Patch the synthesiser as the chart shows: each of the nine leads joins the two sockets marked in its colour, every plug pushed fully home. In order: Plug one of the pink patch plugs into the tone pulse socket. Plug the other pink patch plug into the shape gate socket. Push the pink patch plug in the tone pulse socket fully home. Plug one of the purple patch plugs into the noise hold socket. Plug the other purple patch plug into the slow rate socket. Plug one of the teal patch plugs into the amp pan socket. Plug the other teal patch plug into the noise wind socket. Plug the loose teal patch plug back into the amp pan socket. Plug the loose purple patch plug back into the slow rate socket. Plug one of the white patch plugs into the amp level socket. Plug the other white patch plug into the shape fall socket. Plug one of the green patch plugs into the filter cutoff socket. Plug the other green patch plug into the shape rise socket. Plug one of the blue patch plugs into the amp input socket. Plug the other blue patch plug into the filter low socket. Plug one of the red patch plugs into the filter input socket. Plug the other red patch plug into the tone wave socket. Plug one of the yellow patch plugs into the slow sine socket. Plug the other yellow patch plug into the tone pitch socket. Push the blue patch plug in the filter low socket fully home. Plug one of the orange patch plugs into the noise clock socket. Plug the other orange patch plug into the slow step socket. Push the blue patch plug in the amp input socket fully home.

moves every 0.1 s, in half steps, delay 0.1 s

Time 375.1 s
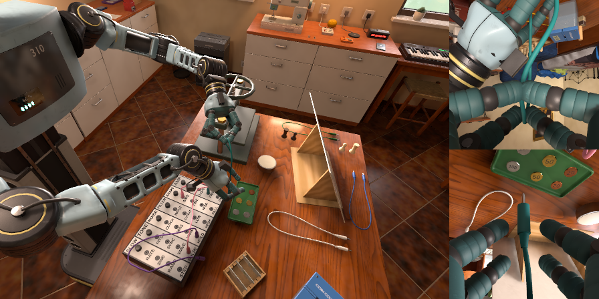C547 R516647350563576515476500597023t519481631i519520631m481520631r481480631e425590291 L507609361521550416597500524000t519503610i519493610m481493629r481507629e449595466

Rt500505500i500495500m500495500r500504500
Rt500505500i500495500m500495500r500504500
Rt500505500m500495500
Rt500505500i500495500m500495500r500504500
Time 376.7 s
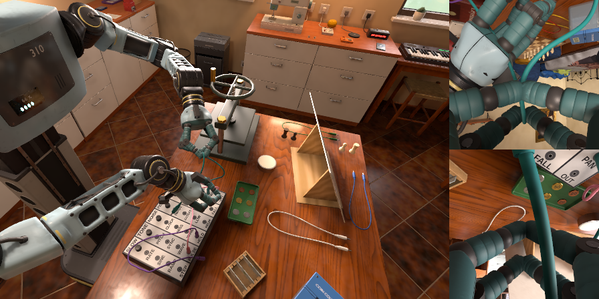C547 R496645337564575515477500597000t519497628i519506628m481504630r481495630e414590273 L490614349521550416597500524000t519503610i519493610m481493629r481507629e447599465

R414518444t500497504i500501503m500500501r500501501 L415526447e494536468
R440546464t500498504 L436530457
R469568482i500500502m500496500r500504500 L455534469
R486578493t500504500i500496500r500506499 L474540480
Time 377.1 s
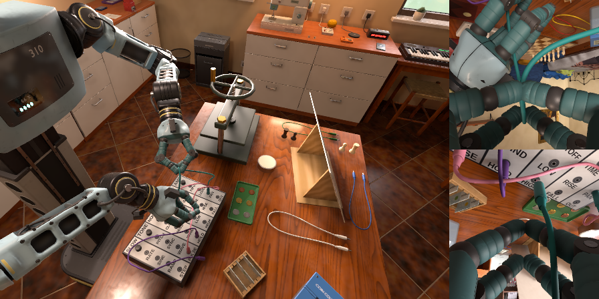C547 R483650328564575516477499597000t519494631i519508631m481506632r481493632e401590262 L476618340521550416597500524000t519503610i519493610m481493629r481507629e446605460

R494574499t500506500i500494500m500494499r500507499 L486540488
R494548499 L491530496
R496524500i500492499
Rt500505497i500490496m500490496r500510496
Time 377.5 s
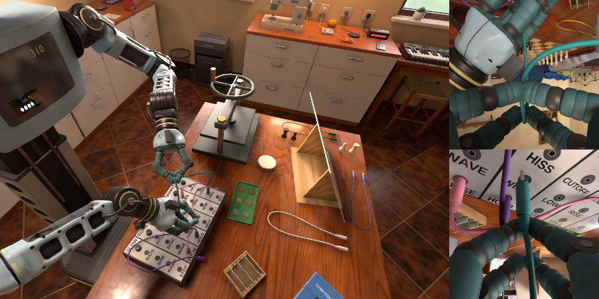C547 R482661328564575516477499597000t519496633i519508633m481506633r481494633e399595264 L474624338521550416597500524000t519503610i519493610m481493629r481507629e444609458

Rt500517490i500475485m500473484r500527484
Rt500527482i500462471m500460470r500539470
Rt500530478i500458464m500456462r500543463
hold
hold
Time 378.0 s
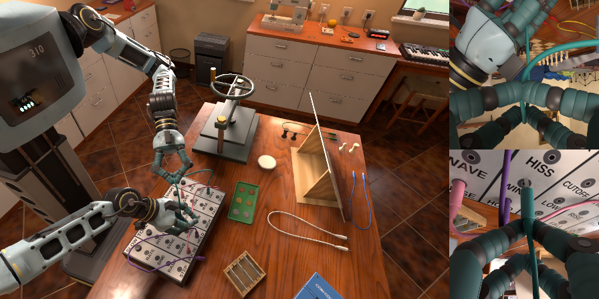C547 R482661328564575516477499597000t519498631i519507633m481504633r481495633e399595264 L474625338521550416597500524000t519503610i519493610m481493629r481507629e444609458

Rt500526481i500460467m500460466r500540466
Rt500509492i500478484m500479484r500522484
Rt500483500i500508497m500510497r500490497
Rt500477501i500525499m500527499r500473499
